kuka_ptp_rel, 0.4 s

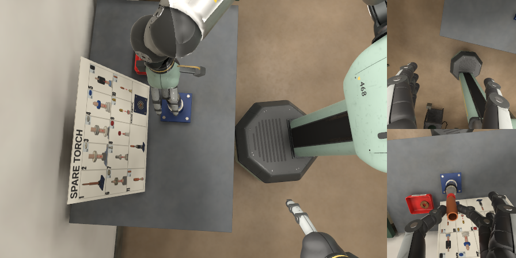R joints 127 14 -127 79 -71 40 67, 607 -135 287, -1 0 -100, 14 99 0, 17, tips 0 -18 144, 23 78 145, 0 17 146, -23 79 145. L joints 161 57 -125 138 -83 43 -107, 339 277 345, 0 0 -100, 0 -100 0, 126, tips 0 76 145, 23 -74 147, 0 -74 147, -23 -74 147. Torso joints 688. Base. Camera 556 78 880, -1 -14 -99, -100 9 0

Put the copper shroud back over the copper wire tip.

R: PTP_REL {A1 -1.79, A2 0.43, A3 0.25, A4 0.74, A5 0.91, A6 -1.93, A7 0.95}
R: GRIP(1.8)
L: PTP_REL {A1 -0.06, A2 -0.05, A3 -0.04, A4 -0.09, A5 0.01, A6 -0.04, A7 -0.06}
